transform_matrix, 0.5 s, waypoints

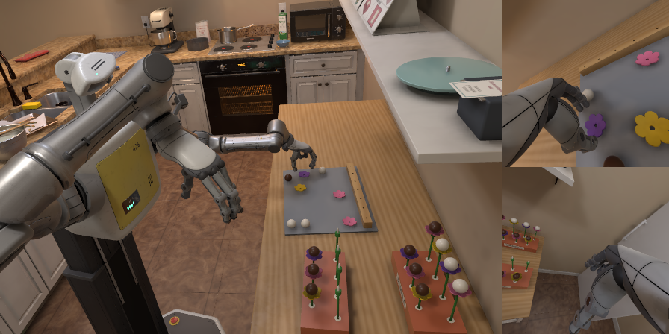R 464 -198 1348, 0 0 -100, 95 -32 0, 104, tips 9 -10 133, 25 112 135, 7 113 135, -11 113 131. L 462 692 856, 0 0 -100, -84 -55 0, 58, tips 13 -14 134, 26 -88 135, 7 -88 135, -11 -44 71. Base. Camera 754 -713 1776, -31 79 -53, 95 30 -11
right matrix: 0.322 0.947 0.002 0.464 0.947 -0.322 -0.002 -0.198 -0.001 0.003 -1.000 1.348; gripper: 0.104; thumb: 0.009 -0.010 0.133; index: 0.025 0.112 0.135; middle: 0.007 0.113 0.135; ring: -0.011 0.113 0.131
left matrix: 0.550 -0.835 -0.002 0.462 -0.835 -0.550 0.005 0.692 -0.005 -0.001 -1.000 0.856; gripper: 0.058; thumb: 0.013 -0.014 0.134; index: 0.026 -0.088 0.135; middle: 0.007 -0.088 0.135; ring: -0.011 -0.044 0.071
base: 0.000 0.000 0.000

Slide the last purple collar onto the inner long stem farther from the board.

right matrix: 0.322 0.947 0.002 0.464 0.947 -0.322 0.000 -0.197 0.000 0.002 -1.000 1.348
left matrix: 0.550 -0.835 -0.001 0.463 -0.835 -0.550 0.005 0.693 -0.005 -0.002 -1.000 0.823; ring: -0.011 -0.044 0.070
